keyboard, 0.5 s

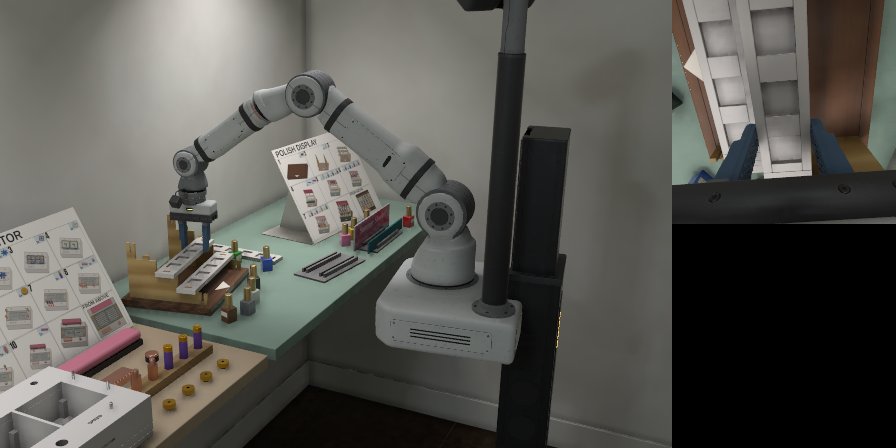R -355 709 1970, 0 100 0, -97 0 23, 47. Camera 807, 0 31 95, 100 -1 0

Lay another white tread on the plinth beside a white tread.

> f1 z19
